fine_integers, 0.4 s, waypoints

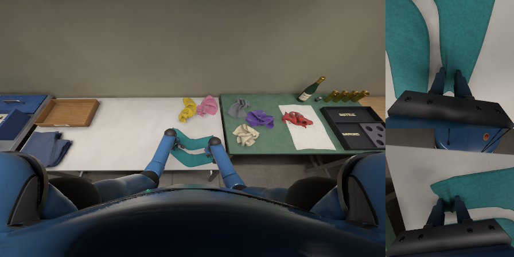R 407 -132 15, 0 0 -100, -25 97 0, 28. L 465 139 14, 0 0 -100, -74 67 0, 25. Base. Head 0 60. Camera 96 0 950, 50 0 -87, 0 -100 0
40703,-13183,1468,-4038,31151,0,2806,46545,13917,1441,-12765,28662,-9,2464,0,0,0,8,10480

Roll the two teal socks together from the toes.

40400,-12632,1240,-3958,31157,-4,1624,46064,14351,1213,-12793,28704,80,1456,-9,-9,1,3,10480
